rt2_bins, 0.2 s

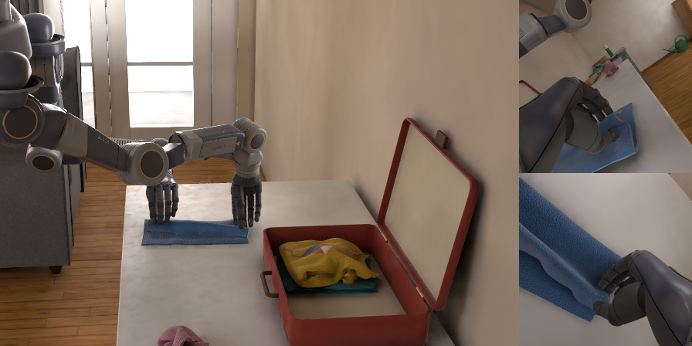R 555 95 33, -1 -40 -91, 3 91 -40, 18, tips 14 29 125, 21 62 125, 4 64 125, -12 62 121, -28 64 110. L 349 128 34, 0 -60 -80, 0 80 -60, 19, tips 16 -29 125, 21 -63 125, 4 -62 125, -12 -62 121, -27 -64 109. Base. Camera 349 -1740 858, 13 93 -35, 99 -13 2

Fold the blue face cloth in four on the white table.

0 128 127 129 132 128 128 190 129 127 128 128 130 128 128 129 128 128 131 128 128 130 128 128 127 129 131 127 128 190 127 129 128 128 126 128 128 126 128 128 126 128 128 125 128 128 128 128
